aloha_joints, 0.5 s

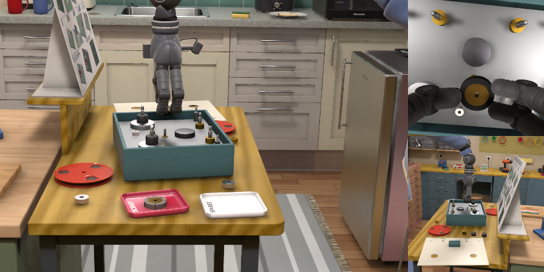R joints 125 19 -116 106 -68 28 60, 717 -12 118, -1 0 -100, -41 91 1, 32, tips 0 -29 158, 15 27 160, -15 26 160. Torso joints 549. Base. Camera 355 1443 512, 18 -94 -29, -98 -19 2
[2.181, 0.335, -2.024, 1.846, -1.189, 0.490, 1.049, 0.21, 0.000, -0.029, 0.158, 0.015, 0.027, 0.160, -0.015, 0.026, 0.160, 0.549, 0.000, 0.000, 0.000]

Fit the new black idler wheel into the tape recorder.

[2.158, 0.339, -2.030, 1.849, -1.185, 0.458, 1.078, 0.12, 0.000, -0.023, 0.156, 0.015, 0.022, 0.158, -0.015, 0.021, 0.158, 0.549, 0.000, 0.000, 0.000]
